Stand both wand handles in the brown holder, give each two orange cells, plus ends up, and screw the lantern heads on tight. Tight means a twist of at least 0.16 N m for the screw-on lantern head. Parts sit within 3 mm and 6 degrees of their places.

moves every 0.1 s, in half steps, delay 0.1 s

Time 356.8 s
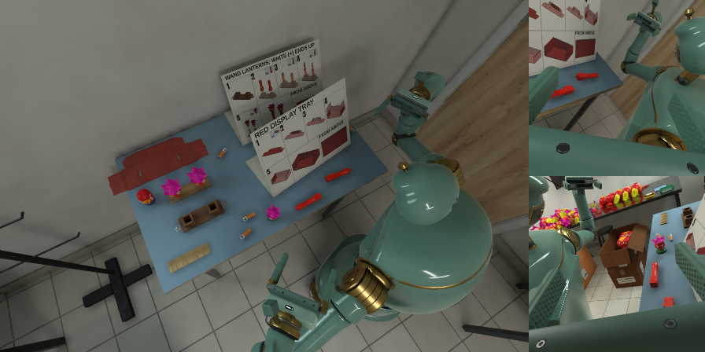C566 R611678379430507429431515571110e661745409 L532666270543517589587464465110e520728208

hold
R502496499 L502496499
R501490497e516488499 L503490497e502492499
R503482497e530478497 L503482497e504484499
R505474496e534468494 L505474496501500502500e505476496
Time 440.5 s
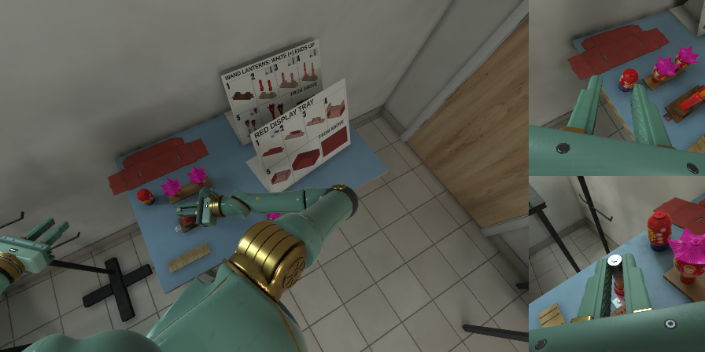C566 R436711315406534501501500600013e556667308 L370675295516554583598501481030e360652178

hold
hold
hold
R500500500500500500517
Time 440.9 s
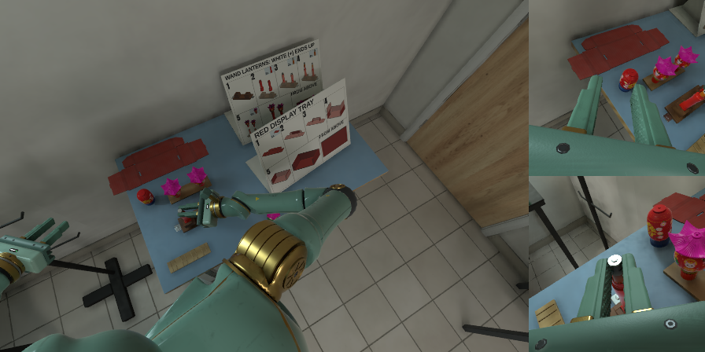C566 R437713315406535501501500600013e555667308 L370675295516554583598501481030e360652178

hold
hold
hold
R503492503503498497500
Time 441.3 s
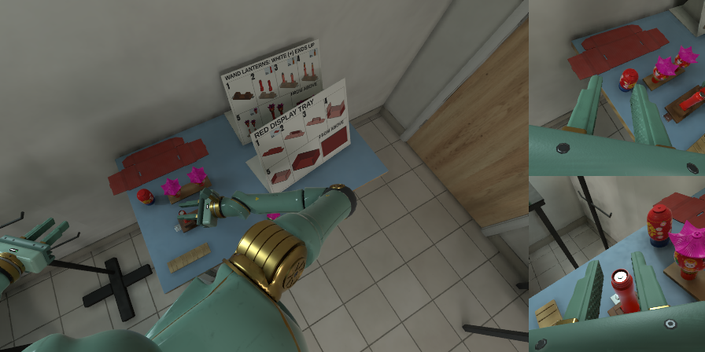C566 R436713315406535501502501600030e555667308 L370675295516554583598501481030e360652178

R507478510511496488500
R509472522519492475500
R509474535528484462500
R507480548534478454540
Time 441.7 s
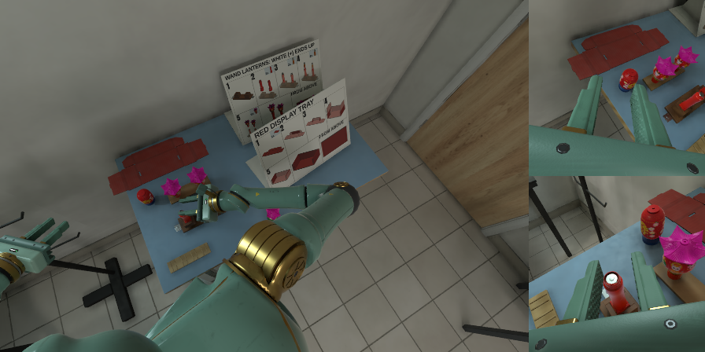C566 R438709318411546501496491599030e557665309 L370675295516554583598501480030e360652178

R507488556533476452540
R508494560533474450540
R510496560530470449524
R510500558526468450500
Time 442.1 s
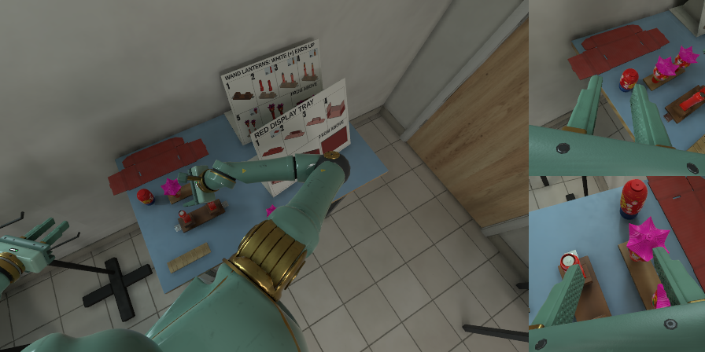C566 R439707330434575501471472592070e549654325 L370675295516554583598501481030e360652178

R508504558522464449500
R505508557518462450500
R507510555516462449500
R507516550512460450500
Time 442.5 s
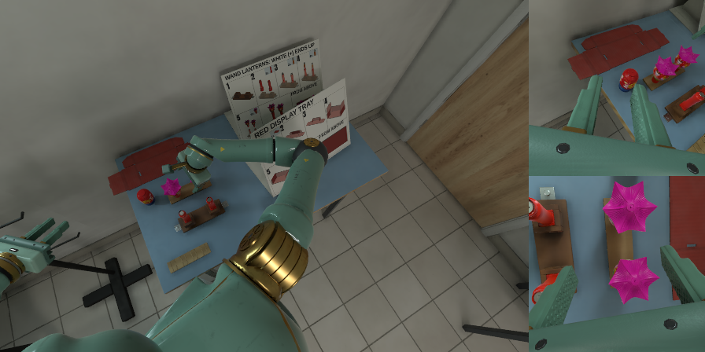C566 R441708342464593500438476575084e535652334 L370675295516554583598501481030e360652178

R507522544508460453500
R506526534506466460500
R505528522504476472500
R503524510501488483500
